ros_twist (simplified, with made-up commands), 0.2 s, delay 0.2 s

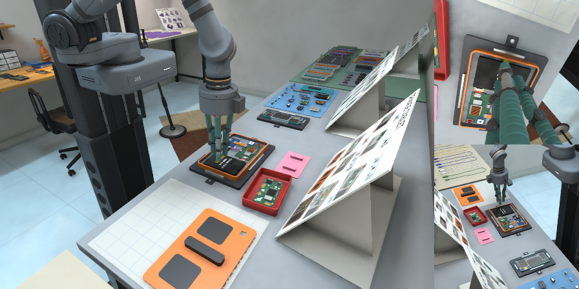R 452 -19 79, 0 -1 -100, -50 -86 1, 24. Base. Camera 800 -539 488, -48 71 -52, 83 55 -2

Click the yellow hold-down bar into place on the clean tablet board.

twist: {linear: {x: -0.004, y: 0.239, z: -0.050}, angular: {x: 0.00, y: 0.00, z: 0.00}}
gripper: {position: 0.000}
cmd_vel: {linear: {x: 0.000, y: 0.000}, angular: {z: 0.00}}
